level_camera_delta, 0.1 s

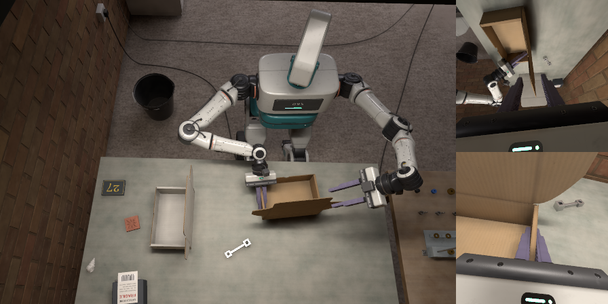R 157 1491 355, 9 61 -79, -99 0 -10, 9. L 387 1209 330, -70 71 -5, 10 3 -99, 45. Base. Camera 1518, 1 92 39, 100 -1 0

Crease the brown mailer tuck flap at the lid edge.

R498509498496500500491 L501501499500500500500 B500500500
